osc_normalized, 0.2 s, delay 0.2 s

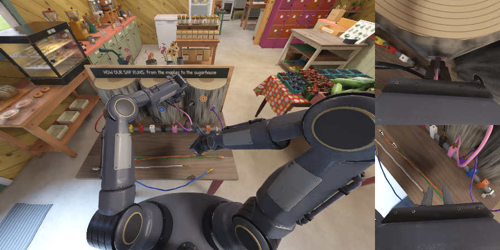R 396 -28 202, 43 41 -81, 79 -60 12, 23. L 700 96 238, 43 25 -87, 49 -87 0, 13. Base. Head 0 50. Camera 46 -3 773, 64 0 -76, 0 -100 0

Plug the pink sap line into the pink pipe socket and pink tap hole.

[0.000, 0.000, -0.023, -0.032, 0.024, 0.031, 0.58, -0.018, -0.025, -0.004, -0.008, 0.015, -0.007, 1.00, 0.002, 0.002, 0.001, 0.000, 0.000]
